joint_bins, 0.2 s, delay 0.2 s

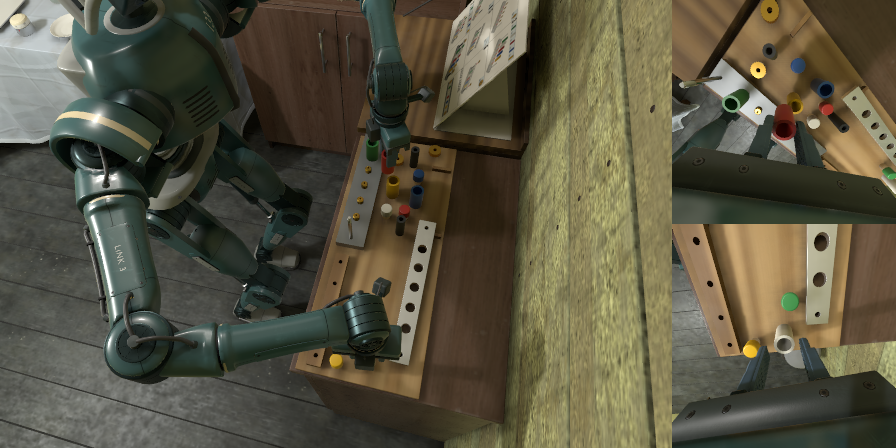R joints 77 59 -85 85 -96 83 -71, 498 -371 87, 0 0 -100, 99 13 0, 42. L joints 89 21 -93 94 -92 87 -77, 457 44 139, 1 0 -100, 51 -86 0, 29. Torso joints 396. Base. Camera 543 -554 917, -18 46 -87, 97 24 -7

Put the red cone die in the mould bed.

128 128 128 128 128 128 128 97 122 127 124 133 121 123 140 0 128 128 128 128
